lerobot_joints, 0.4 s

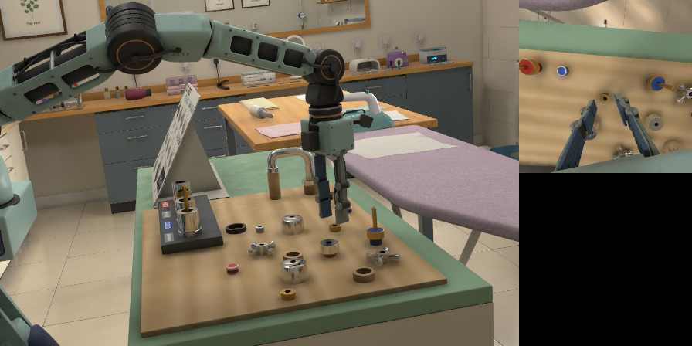R joints 20 66 41 54 -39 71 -5, 692 -39 55, 0 0 -100, 33 -95 0, 43. Torso joints 377. Base. Camera 365 -1171 436, 16 96 -24, 98 -19 -10
{"j1.pos": 20.4, "j2.pos": 66.1, "j3.pos": 40.8, "j4.pos": 54.2, "j5.pos": -39.4, "j6.pos": 71.0, "j7.pos": -5.2, "grip.pos": 31, "t1.pos": 376.7, "forward.pos": 0.0, "left.pos": 0.0, "turn_left.pos": 0.0}

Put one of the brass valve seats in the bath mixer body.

{"j1.pos": 20.1, "j2.pos": 66.8, "j3.pos": 40.5, "j4.pos": 53.8, "j5.pos": -39.5, "j6.pos": 70.5, "j7.pos": -5.2, "grip.pos": 31, "t1.pos": 376.7, "forward.pos": -0.1, "left.pos": 0.2, "turn_left.pos": 0.0}
